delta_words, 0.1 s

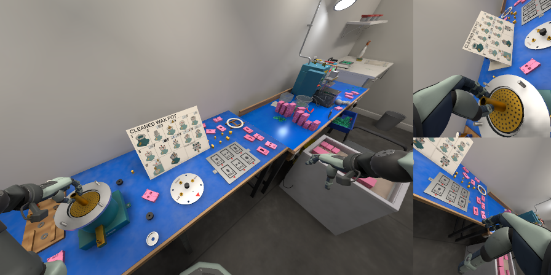R 395 426 276, 2 100 -1, -8 1 100, 81, tips 13 -10 103, 18 89 104, 3 90 105, -11 90 102. L -458 474 218, -1 100 3, -7 3 -100, 13, tips 12 -25 104, 20 -48 105, 5 -52 106, -9 -36 47. Base. Camera 1502, 0 67 74, 100 0 0

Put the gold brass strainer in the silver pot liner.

L down 4 close 13t500487496i499506498m500508497r500500500 B500500500
